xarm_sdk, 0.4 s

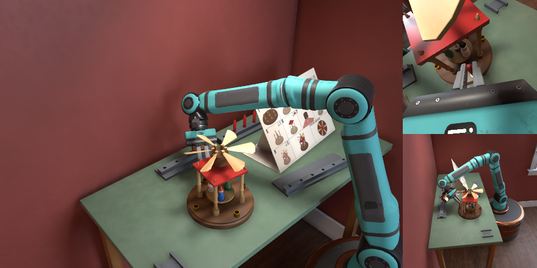R 617 319 118, -61 40 -68, 54 84 0, 13. Camera -178 1022 961, 63 -55 -56, -68 -74 -4
arm.set_servo_cartesian([617.2, 318.8, 118.4, 179.9, -47.1, 147.2])
arm.set_gripper_position(100)

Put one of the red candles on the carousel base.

arm.set_servo_cartesian([617.3, 319.1, 113.7, 180.0, -46.9, 147.1])
arm.set_gripper_position(75)
